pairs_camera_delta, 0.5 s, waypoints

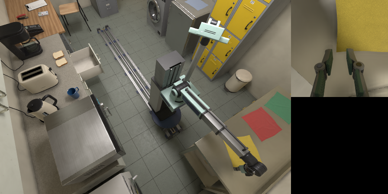R 738 574 1117, -1 45 89, 99 -10 6, 27. Base. Camera 2154, 1 -45 -89

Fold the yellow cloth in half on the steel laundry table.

position x=+0 y=+20 z=+25 | base forward=-1 left=+0 turn_left=+0.0
